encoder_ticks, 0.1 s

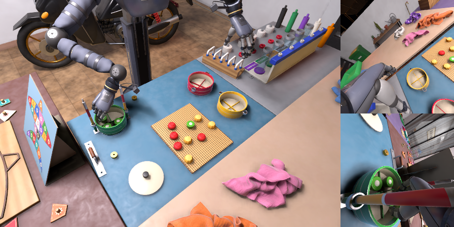R joints 29 61 -55 101 17 -93 78, 449 -479 55, -27 -32 -91, 69 -73 5, 24, tips 15 19 124, 15 72 125, 7 44 66, -10 41 59, -22 41 54. L joints 68 29 -56 95 42 -91 50, 630 126 293, 0 0 -100, -100 0 0, 96, tips 15 12 123, 21 -106 124, 4 -106 125, -13 -107 122, -28 -104 102. Torso joints 719. Base. Camera 1145 -573 818, -53 37 -76, 56 83 1
2378,2738,1427,3192,2241,990,2940,24,15,19,124,15,72,125,7,44,66,-10,41,59,-22,41,54,2827,2377,1410,3126,2520,1016,2615,96,15,12,123,21,-106,124,4,-106,125,-13,-107,122,-28,-104,102,719,0,0,2048

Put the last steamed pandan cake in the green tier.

2414,2774,1437,3247,2282,945,2921,33,15,14,124,15,79,125,7,43,71,-10,40,64,-22,41,56,2826,2377,1409,3126,2520,1017,2615,96,15,12,123,21,-106,124,4,-106,125,-13,-107,122,-28,-104,102,720,0,0,2048
